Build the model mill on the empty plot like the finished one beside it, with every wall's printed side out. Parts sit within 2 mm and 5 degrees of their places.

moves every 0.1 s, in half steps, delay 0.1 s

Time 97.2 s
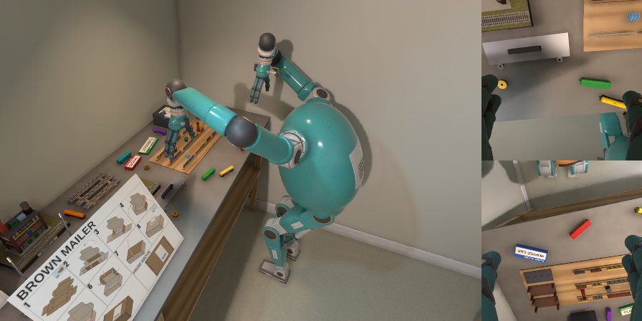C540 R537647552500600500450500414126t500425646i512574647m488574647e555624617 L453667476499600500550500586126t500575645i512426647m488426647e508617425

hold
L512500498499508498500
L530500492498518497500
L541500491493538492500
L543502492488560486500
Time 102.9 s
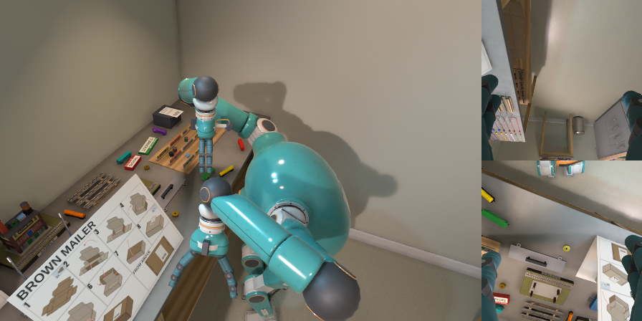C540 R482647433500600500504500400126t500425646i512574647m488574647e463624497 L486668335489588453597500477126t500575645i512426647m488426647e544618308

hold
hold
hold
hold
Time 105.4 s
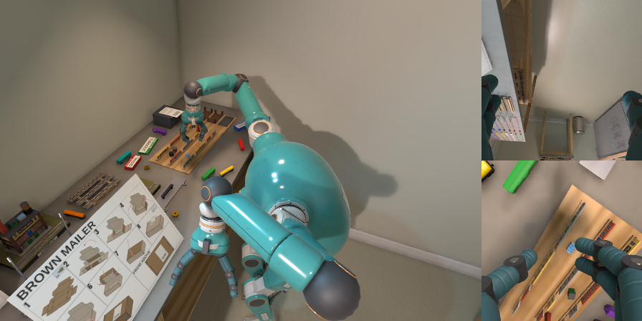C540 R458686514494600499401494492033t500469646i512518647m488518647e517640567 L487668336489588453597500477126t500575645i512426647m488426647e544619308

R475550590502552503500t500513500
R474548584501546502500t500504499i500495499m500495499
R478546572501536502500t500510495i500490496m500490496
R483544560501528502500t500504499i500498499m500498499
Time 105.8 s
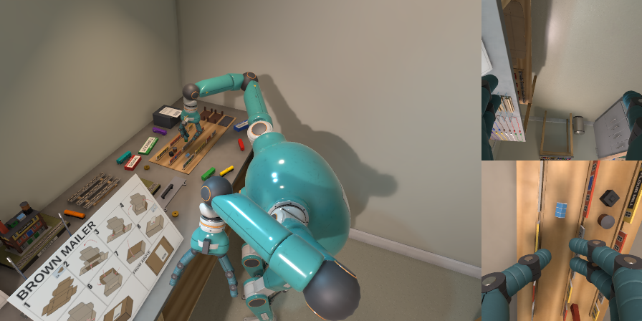C540 R452697533493600502405493529016t500480645i512514646m488514646e523639568 L487668336489588453597500477126t500575645i512426647m488426647e544619308

R489538541501516502500t500509498i500496499m500496499
R491530525501508502500t500511497i500495498m500495498
R495518512t500498502i500504502m500504502
R499506503i500506502m500506502
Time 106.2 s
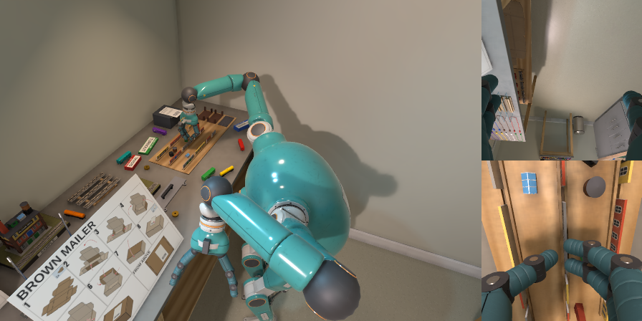C540 R450705541493600503409492540000t500491642i512508644m488508644e524639568 L487668336489588453597500477126t500575645i512426647m488426647e544619308

hold
hold
R496506497
R493514495498500501500
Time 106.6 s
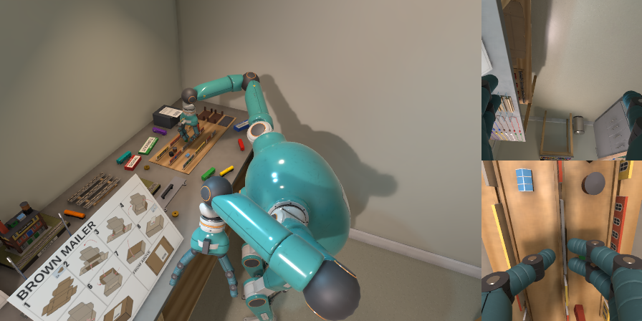C540 R450705541493600504409492540013t500484646i512514647m488514647e523639568 L487668336489588453597500477126t500575645i512426647m488426647e543619308

R493524495
R494532497
R496532497
R499526498
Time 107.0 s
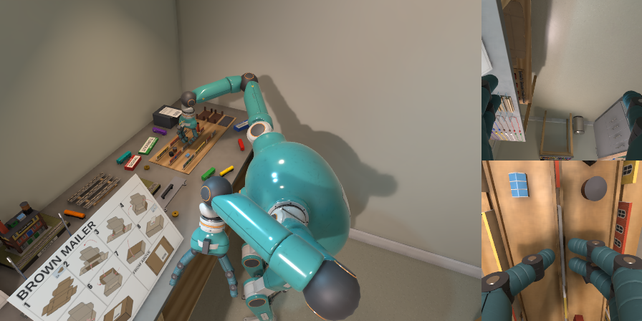C540 R449711540493600503409492540013t500484646i512515647m488515647e521640568 L487668336489588453597500477126t500575645i512426647m488426647e543619308

R500512500
hold
hold
R500500500t500505500i500496500m500496500
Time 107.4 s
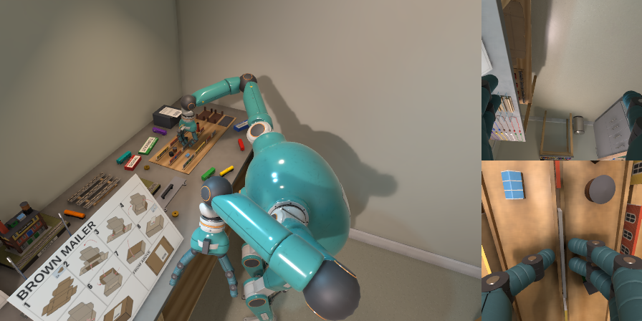C540 R449713540492600503409492540013t500484646i512515647m488515647e521641568 L487668336489588453597500477126t500575645i512426647m488426647e544619308

Ri500495500m500495500
Rt500505500i500495500m500495500
Rt500505500i500495500m500495500
Rt500505500i500495500m500495500
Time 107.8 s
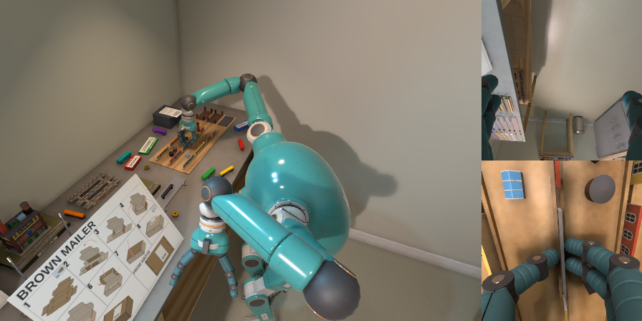C540 R448713540492600503409492540003t500490646i512510647m488510647e521641568 L487668336489588453597500477126t500575645i512426647m488426647e543619308

Rt500505500i500495500m500495500
Rt500505497i500496498m500496498
Rt500515491i500488494m500488494
Rt500524484i500481489m500481489
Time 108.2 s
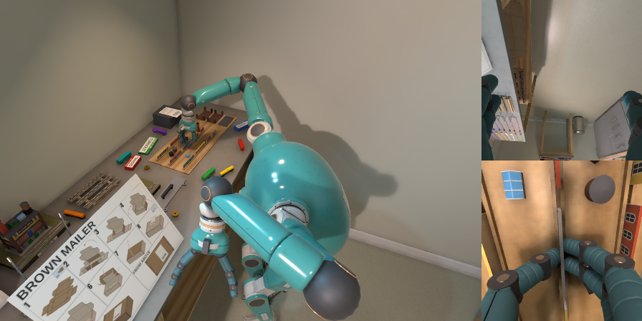C540 R448713540492600503409492540000t500492645i512507647m488507647e521641568 L487668336489588453597500477126t500575645i512426647m488426647e543619308

Rt500526483i500480489m500480489
Ri500480489m500480489
hold
Rt500525485
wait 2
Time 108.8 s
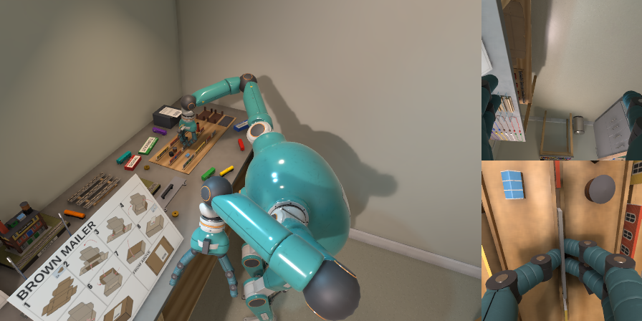C540 R448713540492600503409492540000t500493644i512507646m488507646e521641568 L487668336489588453597500477126t500575645i512426647m488426647e543619308

R500482500
R498464497
R492450486500502500500
R484446472500508500500
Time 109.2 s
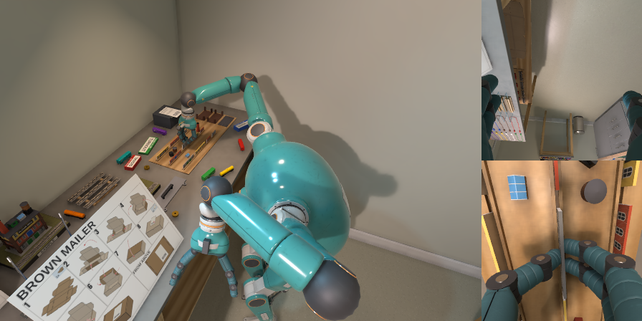C540 R448707539492600503409492540000t500493644i512507646m488507646e521640568 L487668336489588453597500477126t500575645i512426647m488426647e543619308

R471462452500520500500
R461480435500534500500e430522489
R455492429501550502500
R453494425501566502500
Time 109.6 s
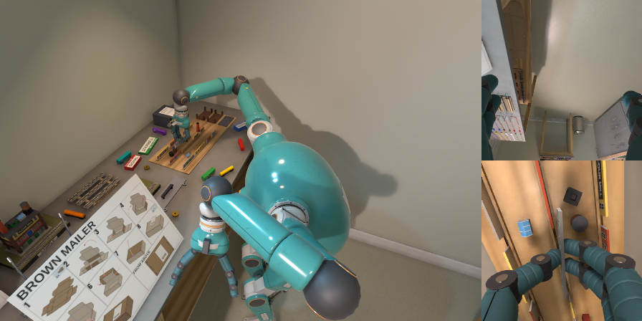C540 R440701527493600505421491561000t500493644i512507646m488507646e507644565 L487668336489588453597500477126t500575645i512426647m488426647e544618308

R456498426500582500500
R456496426501592502500
R454498427501600502500e413516448
R455498429501600502500e419508442
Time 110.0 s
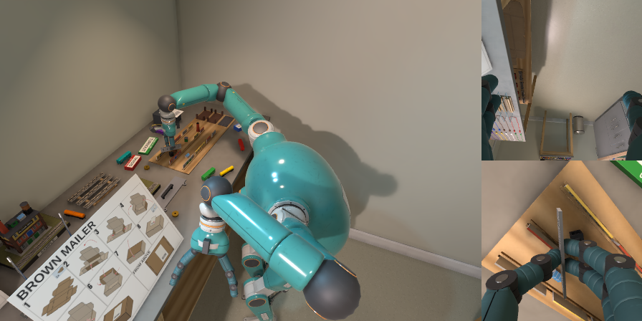C540 R431700510498600509476491597000t500493644i512507646m488507646e488650556 L486668336489588453597500477126t500575645i512426647m488426647e543618308

R455496429501598502500e424508437
R455496429500598500500e431506435
R455498429500598500500
R457496428500598500500
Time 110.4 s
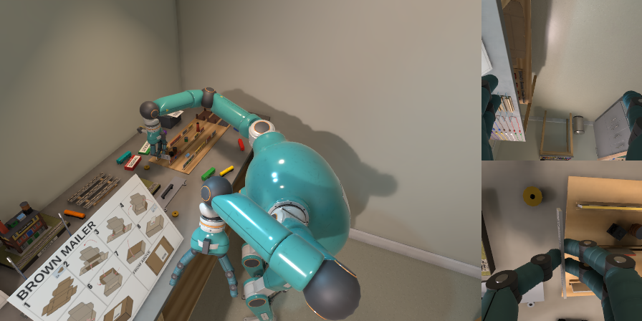C540 R421699495505600508547490588000t500493644i512507646m488507646e472651542 L487668336489587453597500477126t500575645i512426647m488426647e544618308

R457498428500600500500
R455496429501600502500
R455496429501598502500
R455496429500596500500
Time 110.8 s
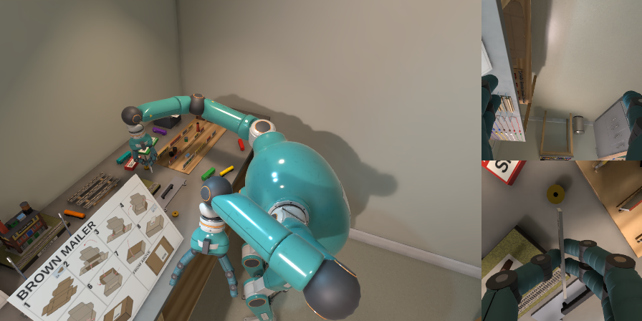C540 R412699479510599503594489533000t500493644i512507646m488507646e462652526 L487668336489588453597500477126t500575645i512426647m488426647e544618308

R455496429498588501500
R458496430498578501500
R458498430500562500500
R460504433501544502500
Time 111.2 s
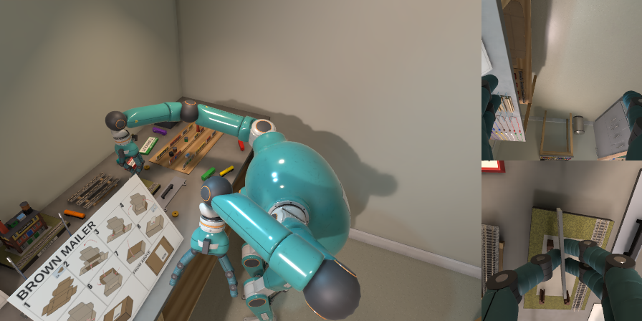C540 R403698463511599496596488476000t500493644i512507646m488507646e456652509 L487668336489588453597500477126t500575645i512426647m488426647e544618308

R468514447501526502500
R480522468498512501500
R489516485498504501500
hold
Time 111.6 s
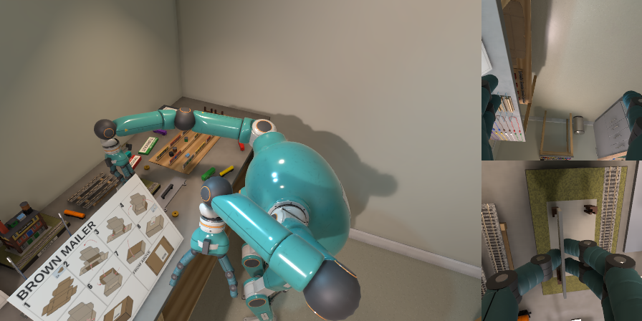C540 R398701455510599495592489464000t500493644i512507646m488507646e454653499 L486668336489588453597500477126t500575645i512426647m488426647e543618308

hold
hold
R498508497
R495516491
R495522491
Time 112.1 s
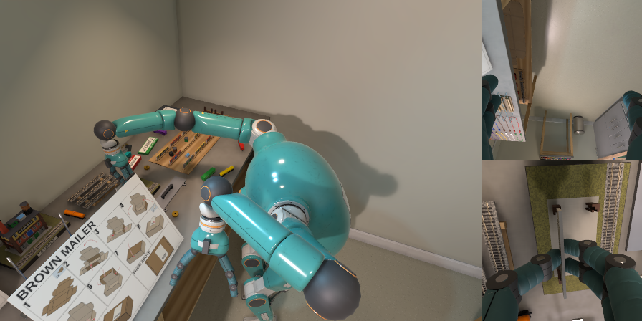C540 R398702454510599495593489464000t500493644i512507646m488507646e454654498 L487668336489588453597500477126t500575645i512426647m488426647e544618308

R497520495
Rt500524486i500479489m500479489
R500502500
hold
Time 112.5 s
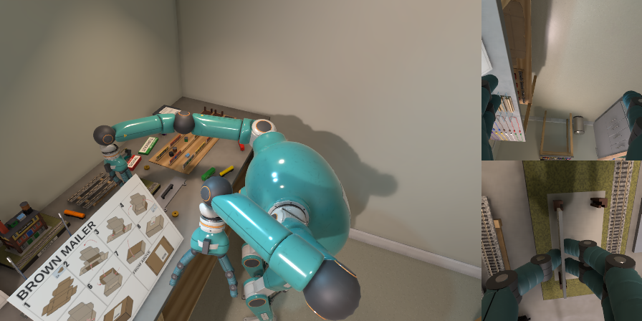C540 R397706453510599495593489464000t500493644i512507646m488507646e454655497 L487668336489588453597500477126t500575645i512426647m488426647e543618308

hold
R500508500
R500516500
R500522500
R500524500t500519490i500484492m500484492
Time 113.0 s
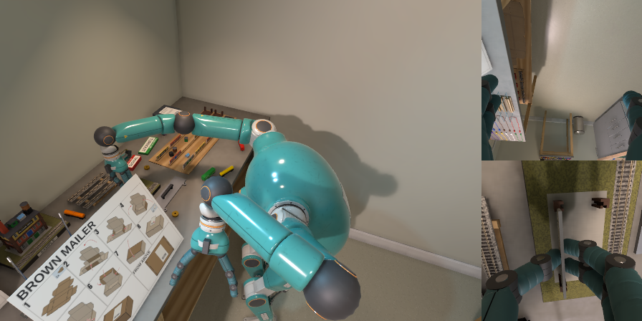C540 R397708453510599495593489464000t500493645i512507646m488507646e454657498 L487668336489588453597500477126t500575645i512426647m488426647e543618308

R500518500t500507497i500494498m500494498
R500508500501500502500t500499500i500501500m500501500
Rt500498500i500502500m500502500
Rt500497500i500503500m500503500
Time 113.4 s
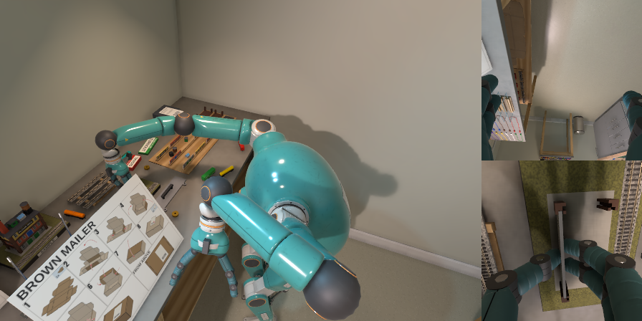C540 R397711453509599495593490464000t500491645i512508647m488508647e454658498 L487668336489588453597500477126t500575645i512426647m488426647e544618308

R500502500t500496500i500504500m500504500
Rt500494500i500505500m500506500
hold
Ri500503500m500503500
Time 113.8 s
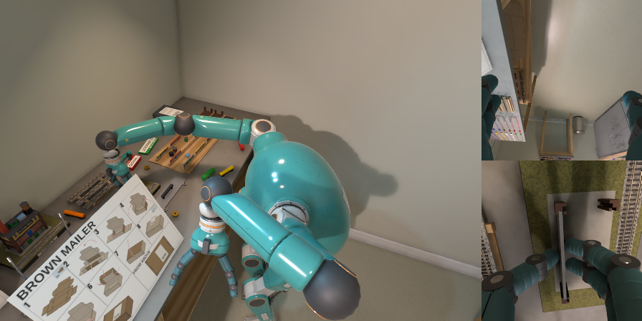C540 R397711453509599495593490464009t500486645i512513646m488513646e454658498 L487668336489588453597500477126t500575645i512426647m488426647e543618308

R500488500
R500472500
R511462515
R527460535
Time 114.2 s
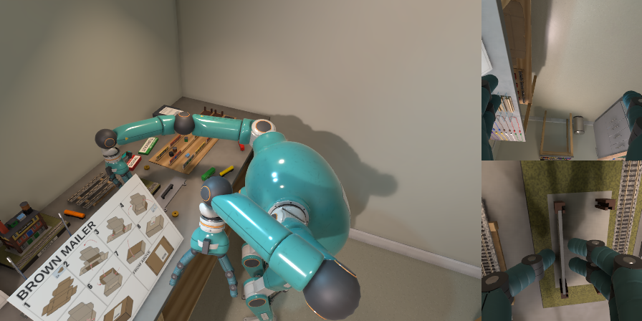C540 R397707453509599495593490464013t500484645i512515646m488515647e454655500 L486668336489588453597500477126t500575645i512426647m488426647e544618308

R545470564
R562486587
R572498599e544492627
R576500602
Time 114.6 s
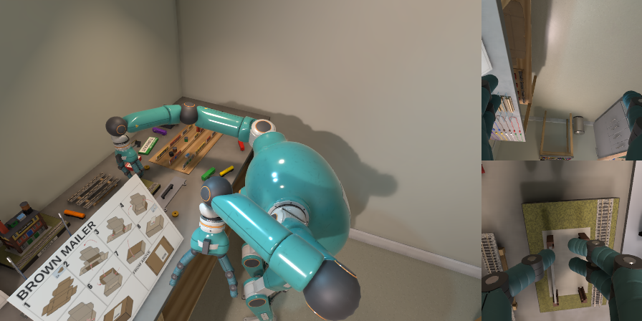C540 R408702468508600495593491464013t500484645i512515647m488515647e461653524 L486668336489588453597500477126t500575645i512426647m488426647e543618308

R577502601501502497500
R576500602
R574502603
R573502601
